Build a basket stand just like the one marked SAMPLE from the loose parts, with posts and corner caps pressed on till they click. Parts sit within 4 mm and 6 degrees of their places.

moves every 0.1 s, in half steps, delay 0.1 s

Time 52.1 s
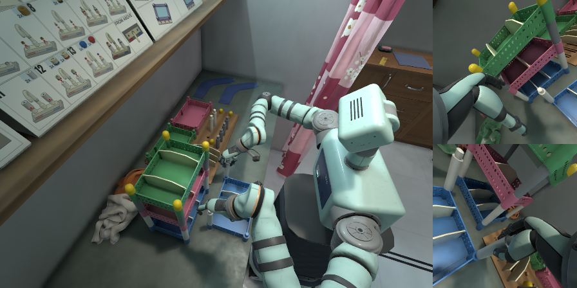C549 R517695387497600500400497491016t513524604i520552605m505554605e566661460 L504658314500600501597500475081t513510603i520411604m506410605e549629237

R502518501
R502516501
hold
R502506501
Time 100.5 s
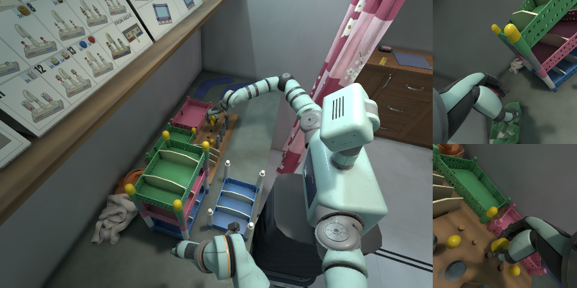C549 R496706466500600500403500526018t513521604i520552605m505553605e591646482 L487658285500600500597500475038t513486605i520436605m505435605e559625224

R443496411499486502500
R443496411500486500500
R443494411500486500500
R443496411499486502500
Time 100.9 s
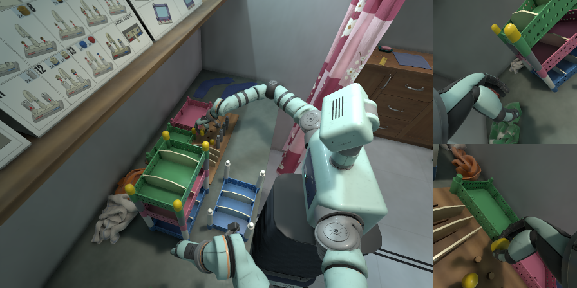C549 R483705446501600500401501515019t513521604i520553605m505553605e575654476 L487658285500600500597500475038t513486605i520436605m505435605e559625224

R443496412499486502500t500510498i499495498m500496499
R443496412501486503500t501511497i499494498m500495498
R443496411501486503500e430510440
R443496411499486502500
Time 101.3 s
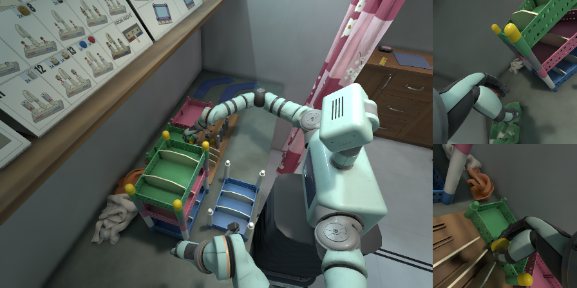C549 R470705426500600500400500504019t513521604i519553605m505553605e559659466 L487658285500600500597500475038t513486605i520436605m505435605e559625224

R444494413499486502500t501511497
R447496417501486503500
R451498426501488503500
R467504451499492502500
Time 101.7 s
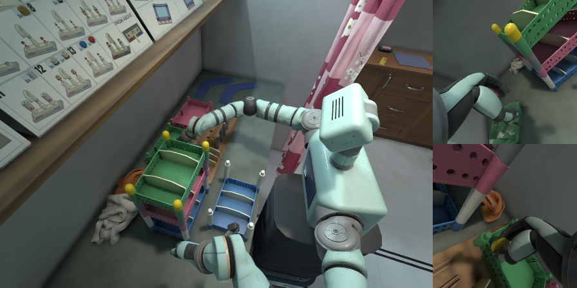C549 R457705407500600500400500493019t513521604i519553605m505553605e545660450 L487659285500600500597500475038t513486605i520436605m505435605e559625224

R485510476499496502500
R497510494t500509498i500495499m500496499
R502508501t500507499i500496499m501497499
hold
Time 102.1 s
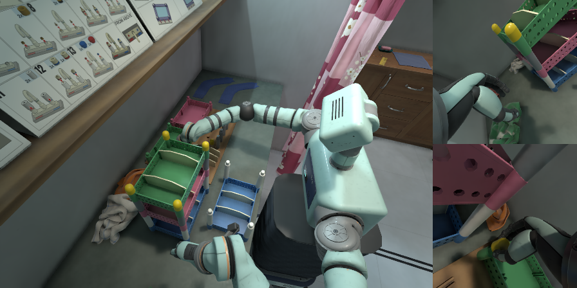C549 R453707402500600500400500491019t513521604i520553605m505553605e540661443 L487659285500600500597500475038t513486605i520436605m505435605e559625224

hold
hold
hold
hold
R503498506
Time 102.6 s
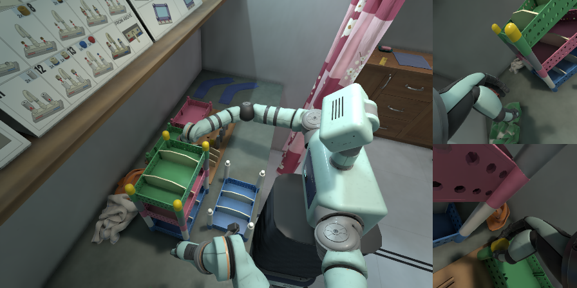C549 R453708402500600500400500491019t513521605i520552605m506553605e541662443 L487659285500600500597500475038t513486605i520436605m505435605e559625224

hold
hold
hold
R502500501502500501500t501512497i499494498m499495498
R501502503504500502500t501513497m499494498
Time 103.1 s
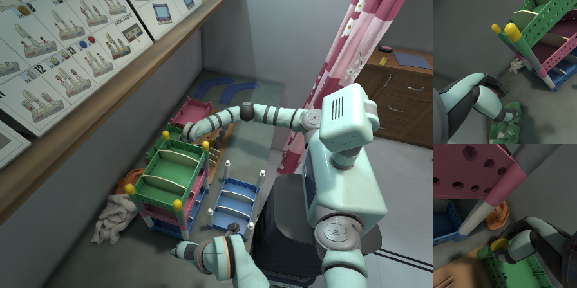C549 R453708402500600500400500491019t513521605i520552605m506553605e541662443 L487659285500600500597500475038t513486605i520436605m505435605e559625224

R500504504504500502500t502514497i499493498m499493498
R500504504504500502500
R501508503
R501514503
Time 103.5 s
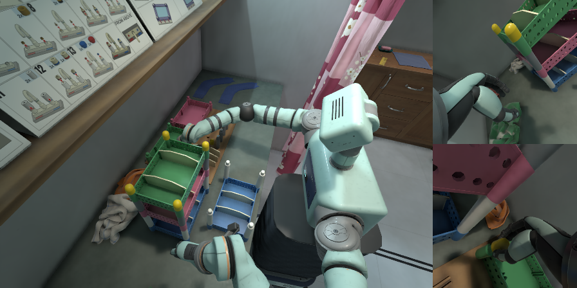C549 R453710403499600502400499491018t513522605i520552605m505553605e541663442 L487659285500600500597500475038t513486605i520436605m505435605e559625224

R502520501
R502522501
R504520502
R504516502
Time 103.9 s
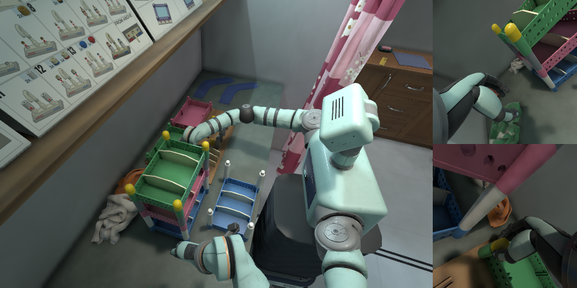C549 R452714403499600503400499491018t513521605i520552605m505553605e541665441 L487659285500600500597500475038t513486605i520436605m505435605e559625224

R504512502t501515496i498492498
Rt501517495i498491497m500493497
Rt501518495i498490497m500492497
Rt501519494m500491496
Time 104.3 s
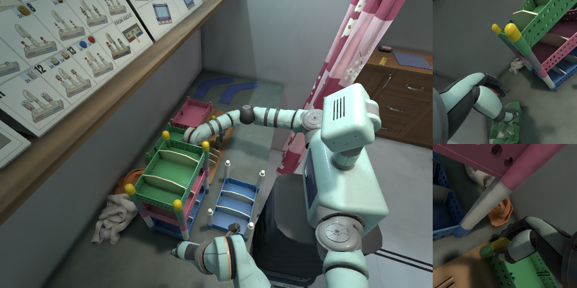C549 R452715403498600502400498491018t513522605i520552605m505552605e541666441 L487658285500600500597500475038t513486605i520436605m505435605e559625224

Rt501515496i499492498m500494498
R503502504t500505499i499497499m500498499
R504498502t500499500i500501500m500501500
R504498502t500499500i500501500m500501500
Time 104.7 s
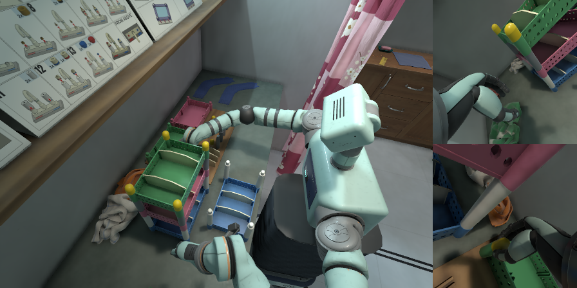C549 R452715403498600502400499491019t513521605i520553605m505553605e541666441 L487659285500600500597500475038t513486605i520436605m505435605e559625224

R504496502t500498500i500502500m500502500
R504482502t500498500i500502500m500502500
R504462502t500495500i500508500m500507500
R512434502500502500500t500493500i500510500m500509500
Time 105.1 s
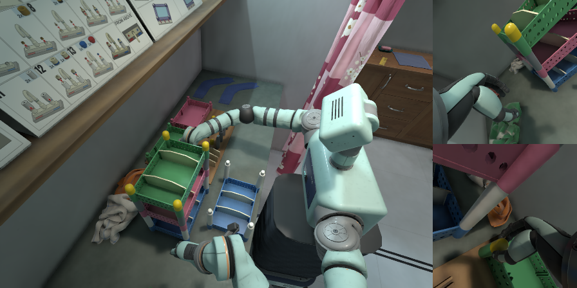C549 R452713403498600503400499491024t513519605i520555605m505555605e541665442 L486659285500600500597500475038t513486605i520436605m505435605e559625224

R525416504498506499500t500499500i500503500m500503500
R553424510498510499500t500497500i500505500m500505500e518456546
R580442516499516497500t500499500e531462557
R592456520497518496500e538472557
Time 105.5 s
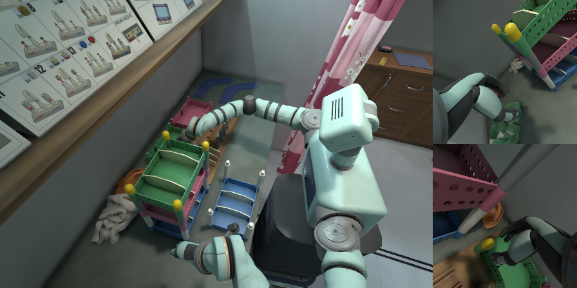C549 R461698404498600502400498497035t513515605i520562606m505562605e543657449 L487659285500600500597500475038t513486605i520436605m505435605e559625224

R586468517497516496500e537476549
R564484512497512496500
R537494506497508496500
R517500502
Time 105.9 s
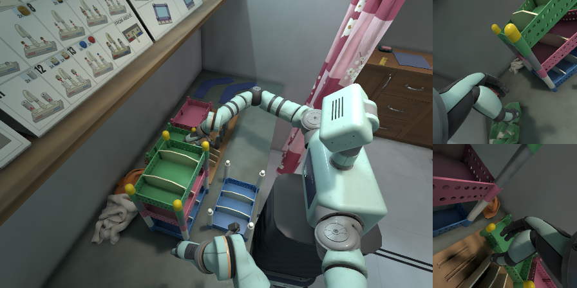C549 R476693407499600500400499508038t513514605i520565606m505565605e551652460 L487658285500600500597500475038t513486605i520436605m505435605e559625224

R506504501
R504502502
hold
hold
hold
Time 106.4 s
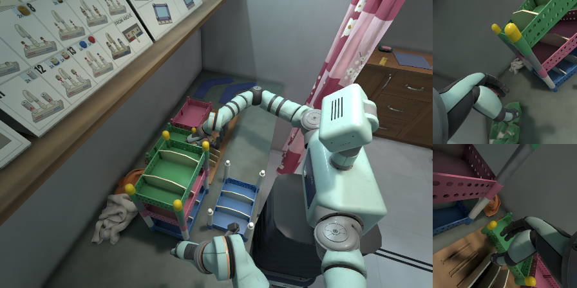C549 R477693407501600500400501508038t513514605i520565606m505565605e552652461 L487658285500600500597500475038t513486605i520436605m505435605e559625224

B500497500
B498489502
B496478503
B495467504
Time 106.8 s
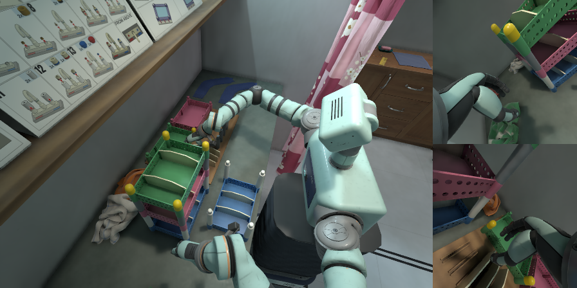C549 R478693409501600501400501508038t513514605i520565606m505565605e553652462 L487659286500600501597500475038t513486605i520436605m505435605e560625226

B493457506
B492449507
B491443507
B490439508
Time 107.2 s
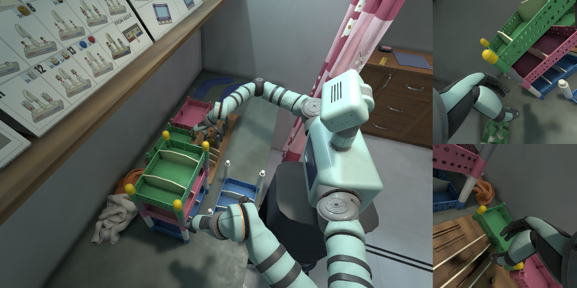C549 R484693427501600500400501506038t513514605i520565606m505565605e557652479 L496658305500600500597500477038t513486605i520436605m505435605e567626243

B490437509
B490437508
B490440508
B491445507
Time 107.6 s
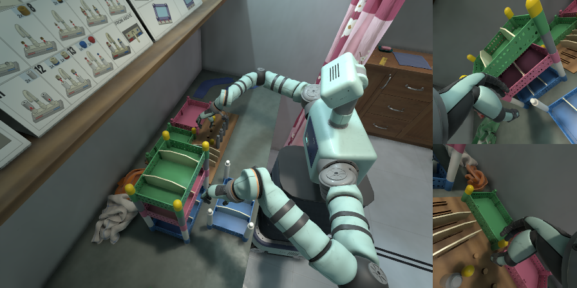C549 R491693450501600500400501504038t513514605i520565606m505565605e562652504 L505658328500600500598500480038t513486605i520436605m505435605e579625268

B493452506
B494462505
B495472504
B497483502
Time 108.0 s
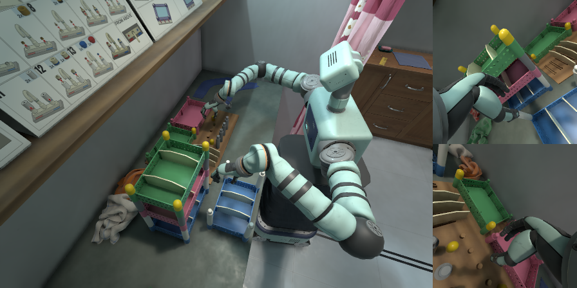C549 R495694468501600499400501502038t513514605i520565606m505565605e566652523 L512658346500600500598500481038t513486605i520436605m505435605e588626288

hold
hold
hold
hold
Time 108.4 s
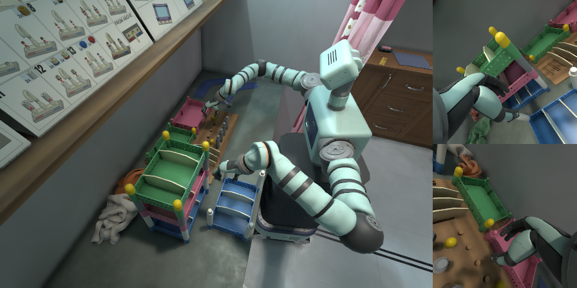C549 R495693469501600500400501502038t513514605i520565606m505565605e566652527 L513659347500600500598500482038t513486605i520436605m505435605e589625292

hold
hold
hold
Le498490504
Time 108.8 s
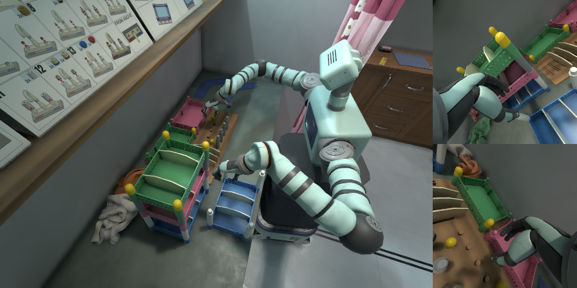C549 R496693469501600500400501502038t513514605i520565606m505565605e566652527 L513658347500600500598500482038t513486605i520436605m505435605e589625292

Le502482505
hold
Le500488504
hold
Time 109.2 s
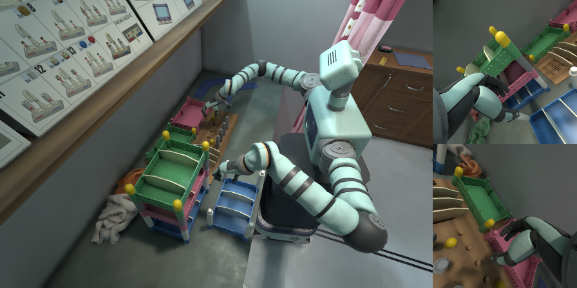C549 R496694469501600500400501502038t513514605i520565606m505565605e566652527 L513659347500600500598500482038t513486605i520436605m505435605e590623292

Le500486504
hold
Le500488504
hold
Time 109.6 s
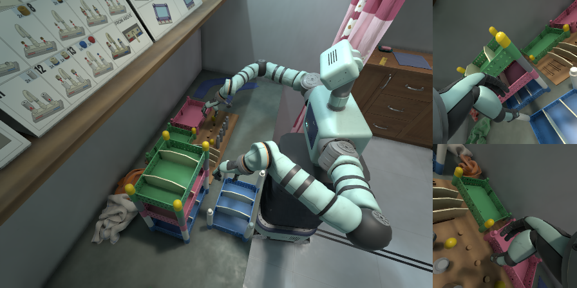C549 R496693469501600500400501502038t513514605i520565606m505565605e566652527 L513659347500600500598500482038t513486605i520436605m505435605e591620292

Le499486506
hold
hold
hold
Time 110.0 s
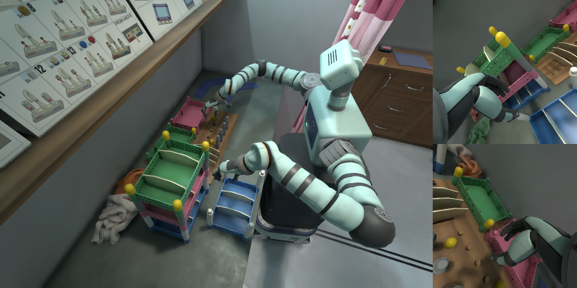C549 R496693469501600500400501502038t513514605i520565606m505565605e566652527 L513658347500600500598500482038t513486605i520436605m505435605e592618293

hold
R495490497500502500500t500501500i500499500 L503482504
R483486493500506500500 L502462508
R458496485500516500500 L500440525499498502500
R435508477499524502500 L498428546501494503500e471460528
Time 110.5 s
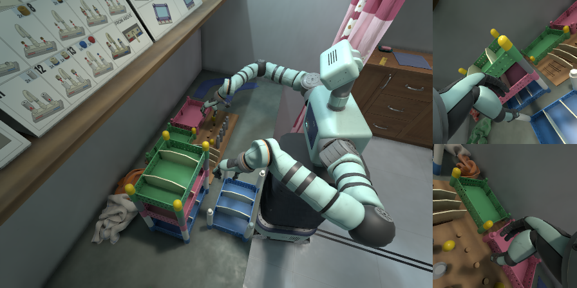C549 R494692468501600500400501504037t513514605i520564606m505565605e565651525 L513655348500600500598500482038t513486605i520436605m505435605e591617294

R422514472501528503500 L495440572501492503500
R421518469501530503500 L496458593499490506500m500501500
R442530478501522503500 L495472602499490506500
R466542487501514503500 L498478606501490507500
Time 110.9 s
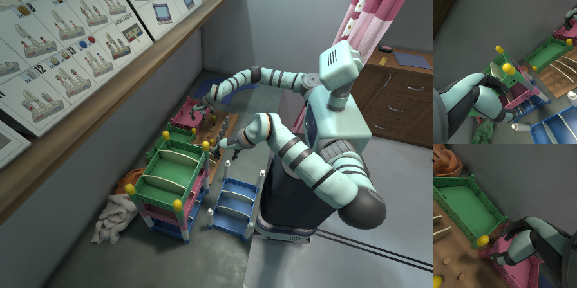C549 R477696462501600500403501524037t513515605i520564606m505565605e555653508 L511643362497600500599503488038t513486605i520436605m505435605e583607302

R487536495 L497482607501490507500
R499524502 L491486606501490507500e450448589
R502514501 L479498602501488507500
R502506501 L464516592501488507500
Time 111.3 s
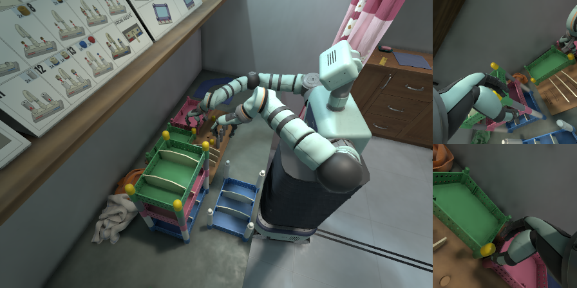C549 R472704460501600500405501530037t513515605i520564606m505565605e553657502 L509639386493600499600507496038t513486605i520436605m505436605e572595319

R502504501 L447536569501488507500
R503500499 L434554546501488507500
L428566525501490507500
L427570509501492507500
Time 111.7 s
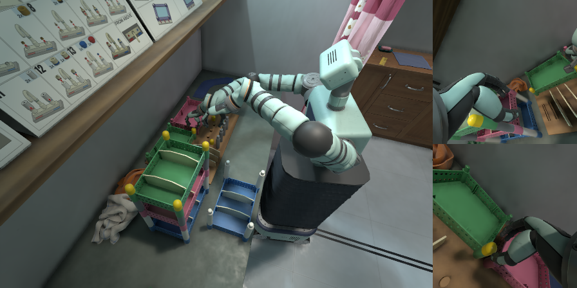C549 R472705460500600500405500530037t513515605i520564606m505565605e553658501 L498647402489599497599511506038t513486605i520436605m505436605e560593338

L428570500501494507500
L428572495501494507500
L426574494502492505500
L425574496502492505500
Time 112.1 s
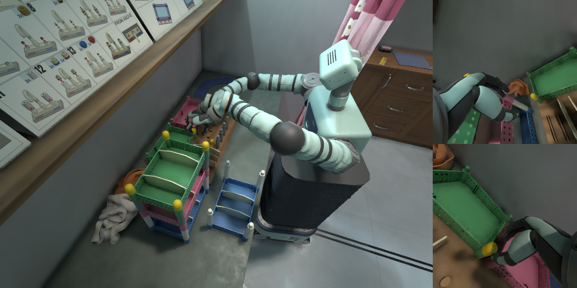C549 R472705460500600500405500530037t513515605i520564606m505565605e553658502 L481663404485599497598515511038t513486605i520436605m505436605e550603346

L427572497501492507500e460564545
L427572497499492506500e463568548
L428574495499492506500e467580546
L435576495501494507500e471582546
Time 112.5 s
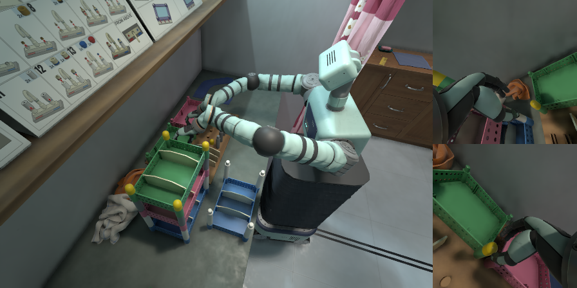C549 R472705460500600500405500530037t513515605i520564606m505565605e553658502 L464679404483598496597518518038t513486605i520436605m505436605e541617355

L455582494e479576539
L476582494500498504500
L491562495
L500542496
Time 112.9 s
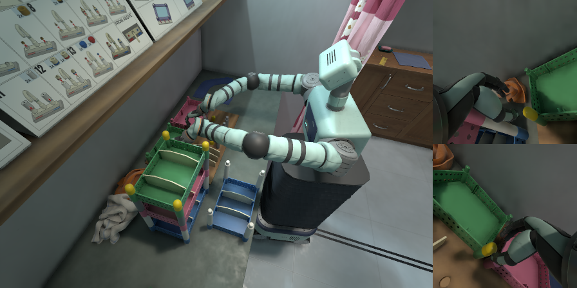C549 R472705460500600500405500530037t513515605i520564606m505565605e553658502 L453697404480598495596520521038t513486605i520435605m505436605e537632363

L503522495
L503510495
hold
hold
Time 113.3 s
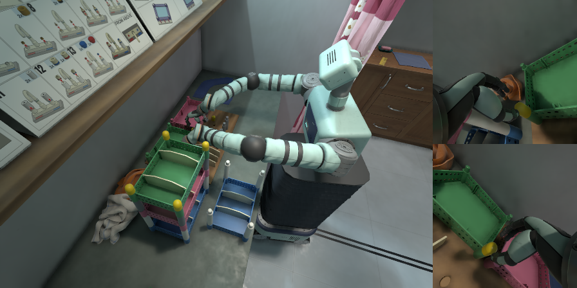C549 R472705460500600500405500530037t513515605i520564606m505565605e553658502 L453704404480598495595521521038t513486605i520436605m505436605e536636364

hold
hold
hold
R503496499 L504498497
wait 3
R502506496 L505506498
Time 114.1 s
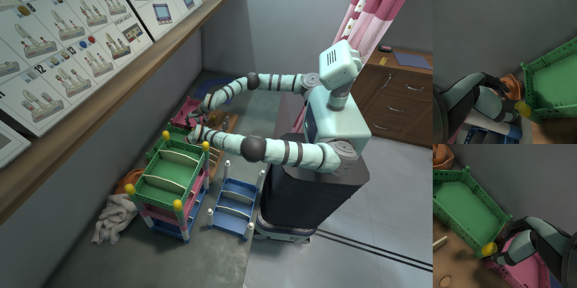C549 R472705460500600500405500530037t513515605i520564606m505565605e553658502 L453704403480598495595521521038t513486605i520436605m505436605e536636364

R502516496 L506520497
R502530496 L504536497
R502538496t500503500i500496500m500498500 L503544499t500497500i500502500m500502500
R503532499t500505500i500494500m500495500 L503536499t500495500i500504500m500505500
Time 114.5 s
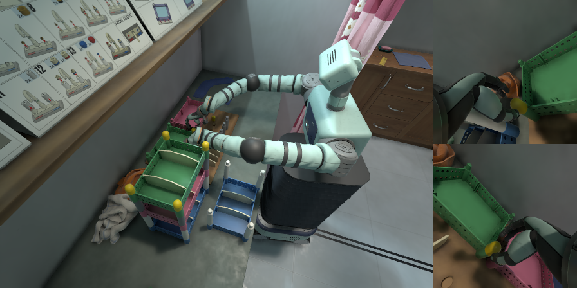C549 R472709460500600500405500530037t513515605i520564606m505565605e553660500 L453709403480598495595521521038t513486605i520436605m505436605e536640364

R504520502t500505500 L504522500t500495500
R504506500499500502500t500505500i500494500m500496500 L504508497t500495500i500504500m500505500
R503498499t500505500i500494500m500496500 Lt500495500i500504500m500505500
R503496499t500505500i500494500m500496500 L504496500i500504500
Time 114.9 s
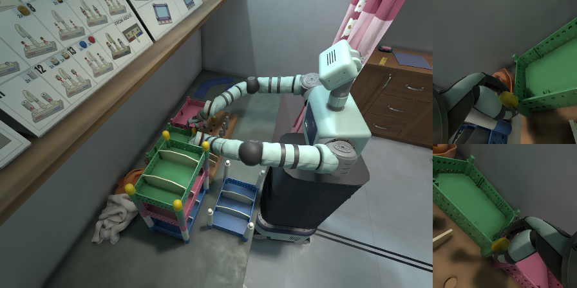C549 R472715460500600500405500530027t513519605i520558606m505560605e553663500 L453715403480598495595521521028t513481605i520439605m505441605e536644365

Rt500505500i500494500m501496500 Lt500495500i500504500m500505500
Rt500500499i499499499m501496500 Lt500495500i500504500m500505500
Rm500495500 Lt500499500i500499500m500501500
Rt501513497i498492498m500496499 Lt501488497i499504499m500504498
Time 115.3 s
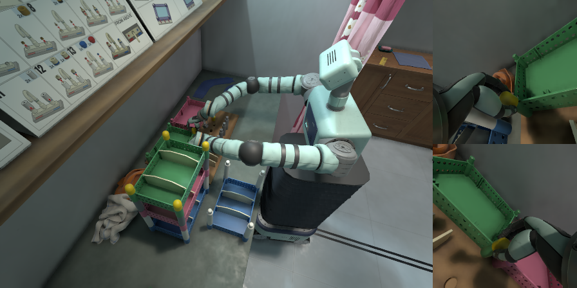C549 R472715460500600500405500530021t513522605i521554606m506556605e553663500 L453715403480598495595521521021t513478605i520443605m505445606e536644365

Rt502524493i498487497m499493497 Lt502478491i499509497m499509495
Rt502525492m499493496 Lt503471488i498514496m499513494
R503492499i498488496m499492496 L503490499
R503482499i498487495m500491496 L503480499i498515495m500515494
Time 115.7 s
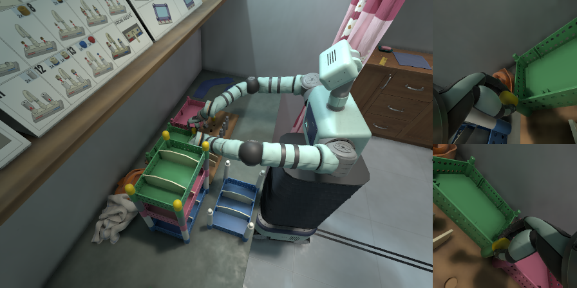C549 R472715460500600500405500530018t512524604i520553606m505555605e553663500 L453715403480598495595521521018t512475604i520443605m505446605e536644365

R503462499t503521493 L504462497
R504440500 L504440497t504474489e502466496
R510424503 L508424502e504454497
R517412507500502500500t504524491i497486495m500489495e499454515 L517412507
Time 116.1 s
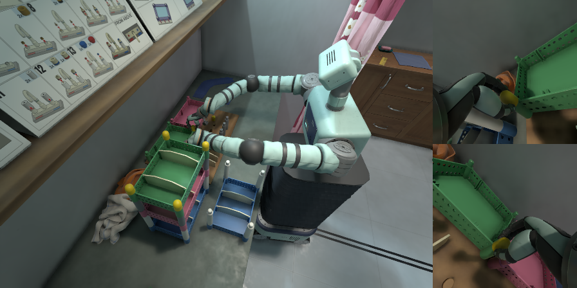C549 R472708460500600500405500530017t512524604i521553606m505555605e553660501 L453708403480598495596521521018t512475604i520443605m506446605e536639364

R534418516t504526490i497485495m500488495 L532418517500502500500
R556438528500504500500t504529488i497483494m499487494 L547438530500504500500
R571456536 L562456540500504500500
R578468542501504498500 L569468546500504500500
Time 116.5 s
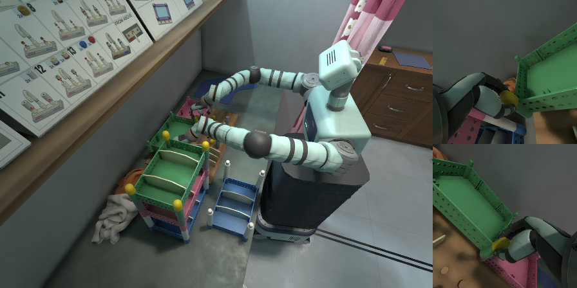C549 R479692463499600500405499532017t512524604i521553606m505555605e555651510 L459692407480598496596521520018t513475604i520443605m507446605e538626361

R581476543501506498500t505528488 L570474547500504500500
R582480542501506498500 L573478546500506500500
R583478540501506498500 L573478546500506500500e514470521
R581478539501506498500 L571478545500504500500e512472529
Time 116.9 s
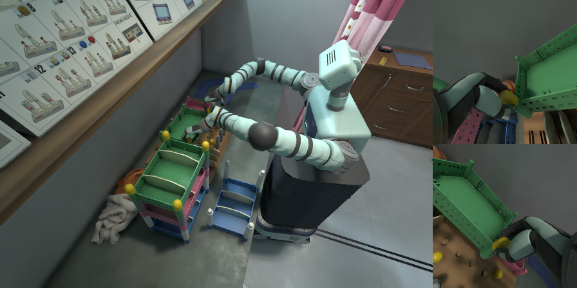C549 R496687472499600500406499535016t512525604i521553606m504555605e564647525 L474687417479598497596521516018t513475604i520443605m507446605e541618362

R582478542501506498500 L573478546500504500500e513472530
R582478542499506497500 L573480546500506500500e514474528
R580478541499506497500 L570478547500506500500
R580480541501506498500 L570478547500506500500t504474489m498515492
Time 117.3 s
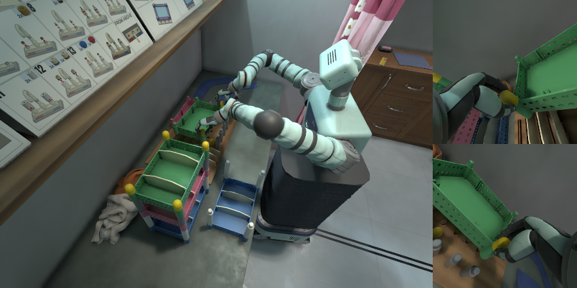C549 R514682482498600499408499539016t512525604i521553606m504555605e577640536 L490683427479598497597521512018t513475604i520443605m507446606e544610368

R578478537501506498500 L568478543500504500500
R573480532501506498500 L563480538500504500500
R558486527 L552484530500504500500
R538494518501502498500 L535494519
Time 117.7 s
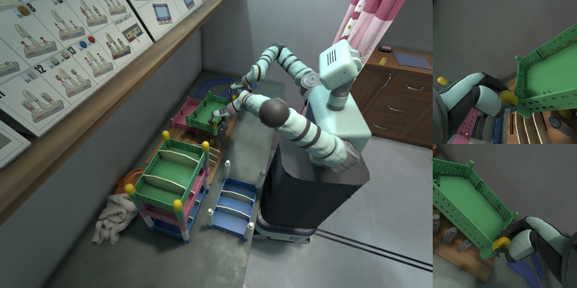C549 R530679491498600500409499542016t512525604i521553606m504555605e592634545 L504679437479598498597521509018t512475604i520443605m505446605e548605375

R520500509 L518502509
R506504501 L505506503
R502502496 L501502498
R502498496500502500500i496483493m501486493 L502498496
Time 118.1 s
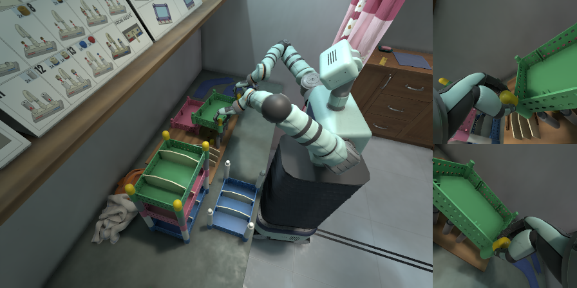C549 R536679494499600500410499543016t512525604i521553606m504555605e597632547 L509679440480598498598520508018t512475604i520443605m505446605e550604378

hold
hold
hold
hold
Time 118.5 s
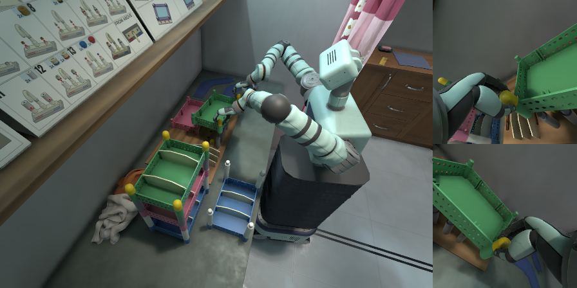C549 R536679493499600500410500544016t512525604i521553606m505555605e597632547 L509680440480598498598520508018t512475604i520443605m505446605e550604378

R500496496
hold
hold
hold
B497501502
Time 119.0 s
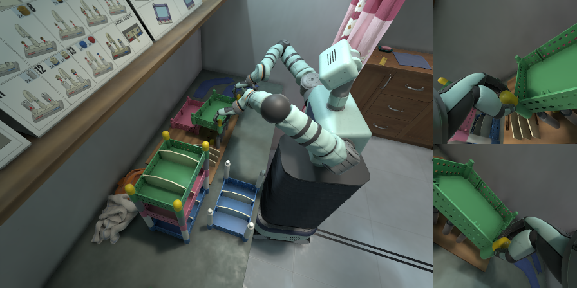C549 R535679493499600500410500544016t512525604i521553606m505555605e597632547 L509680440480598498598520508018t512475604i520443605m505446605e550604378

B488506506
R506494494 B477513512
Rt506528488 B466518518
B456522522
